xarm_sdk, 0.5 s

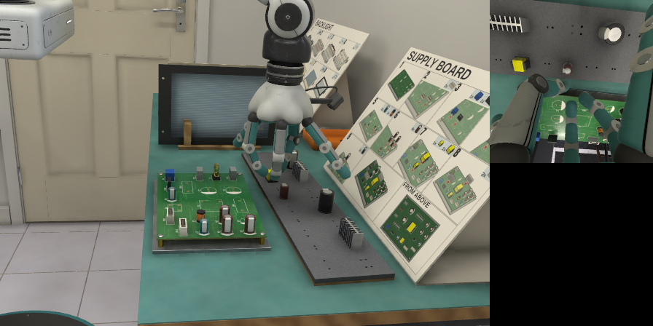R 558 -179 73, -1 0 -100, -72 -69 1, 22, tips 0 -19 146, 113 -37 129, 11 15 147, -11 16 147, -108 -35 134. Base. Camera 366 -926 376, 17 92 -36, 99 -16 7
arm.set_servo_cartesian([557.7, -179.0, 73.2, 179.5, 0.2, -46.1])
arm.set_gripper_position(119)
arm.move_thumb(0.0, -18.9, 146.2)
arm.move_index(112.7, -36.6, 129.3)
arm.move_middle(11.4, 15.5, 146.7)
arm.move_ring(-11.1, 15.7, 146.8)
arm.move_little(-107.9, -34.8, 133.8)
base.move(0.0, 0.0, 0.0)

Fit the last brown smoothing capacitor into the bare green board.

arm.set_servo_cartesian([580.9, -156.5, 59.8, 180.0, -0.1, -37.4])
arm.set_gripper_position(120)
arm.move_thumb(0.0, -18.8, 146.0)
arm.move_index(112.1, -36.4, 129.6)
arm.move_middle(11.5, 15.8, 146.8)
arm.move_ring(-11.1, 15.5, 146.8)
arm.move_little(-113.3, -36.9, 129.4)
